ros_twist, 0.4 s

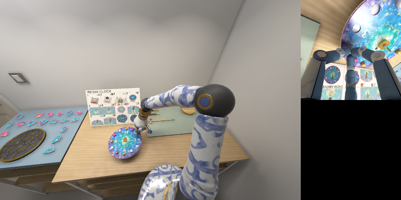R 428 191 99, 0 29 -96, -2 96 29, 3, tips 0 -11 145, 8 4 144, -8 4 144. Base. Camera 25 142 704, 77 -8 -64, -10 -99 0

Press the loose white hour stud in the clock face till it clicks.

twist: {linear: {x: 0.000, y: 0.000, z: 0.000}, angular: {x: 0.00, y: 0.00, z: 0.00}}
gripper: {position: 0.000}
thumb: {thumb_x: 0.000, thumb_y: 0.015, thumb_z: 0.000}
index: {index_x: -0.012, index_y: -0.007, index_z: 0.000}
middle: {middle_x: 0.014, middle_y: -0.007, middle_z: 0.000}
cmd_vel: {linear: {x: 0.000, y: 0.000}, angular: {z: 0.000}}
